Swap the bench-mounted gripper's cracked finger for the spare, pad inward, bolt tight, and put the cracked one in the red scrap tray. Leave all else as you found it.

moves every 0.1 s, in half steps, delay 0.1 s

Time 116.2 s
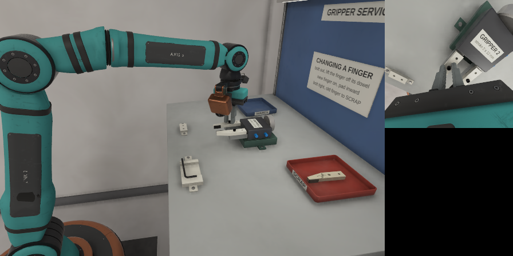C528 R529591427500600499593500463015

R498500501502350499500
R498500500502350500500
R498500500502350500500
R498500499500350500500
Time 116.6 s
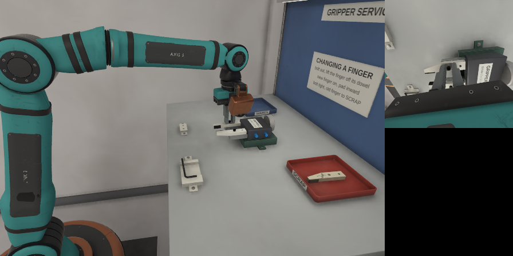C528 R529591427500600500590500543015

R497500501500350500500
R497500500500350500500
R497500499500350500500
R497500499500350500500
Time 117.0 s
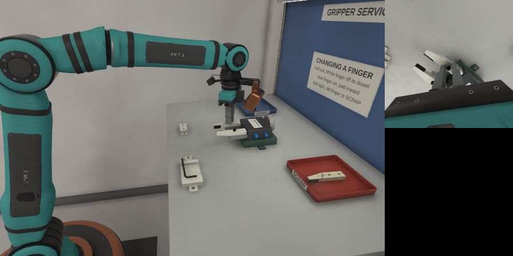C528 R529591427500600500529501596015

R498500498500350500500
R498500500502350500500
R498500500502350500500
R498502499502350501500
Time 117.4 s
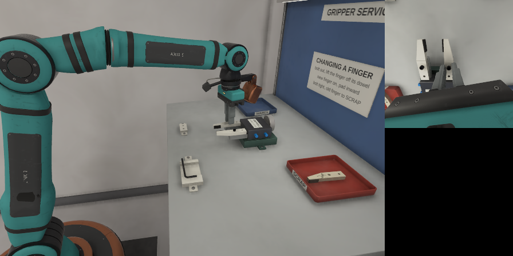C528 R529591427500600499448500586015

R498502499500350500500
R497500500500348500500
R498500501500348500500
R498500501501350502500
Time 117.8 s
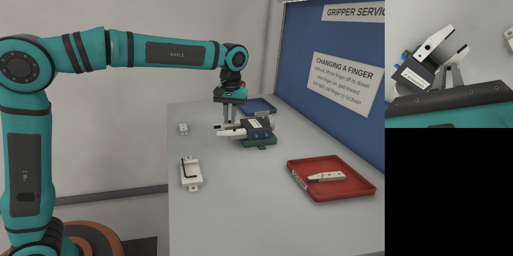C528 R529591427500600499402500519015

R498500500500350502500
R498500500500350502500
R498500499500350500500
R498500499500350500500
